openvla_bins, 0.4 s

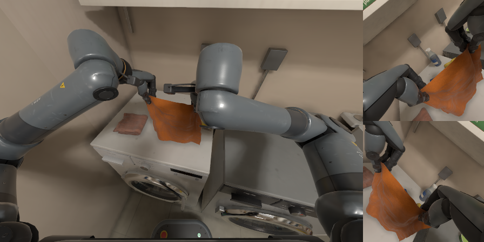R 50 -47 426, 0 62 79, 4 -79 62, 0, tips 16 40 123, 24 49 125, 6 49 125, -13 48 121. L -117 -83 455, 4 63 77, -43 71 -56, 0, tips 16 -38 124, 24 -52 125, 6 -51 125, -13 -47 121. Base. Head 0 46. Camera 1366, 0 -70 -72

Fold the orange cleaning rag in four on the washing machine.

128 115 115 128 128 128 0 128 128 128 128 128 128 128 128 128 128 128 128 128 115 114 128 128 128 0 128 128 128 128 128 128 128 128 128 128 128 128 128 128 128 128 128
